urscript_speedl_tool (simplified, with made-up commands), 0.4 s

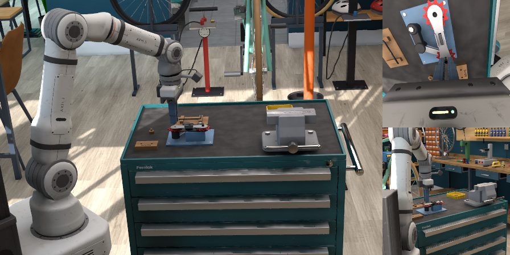R -103 772 1865, 0 100 0, -21 0 -98, 7. Base. Camera 856, -2 40 92, 100 6 0

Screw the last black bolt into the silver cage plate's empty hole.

speedl(in_tool([0.001, -0.001, 0.011, -0.01, 0.00, -0.01]), a=5)
rq_move(255)
set_base([0.000, 0.000, 0.000])
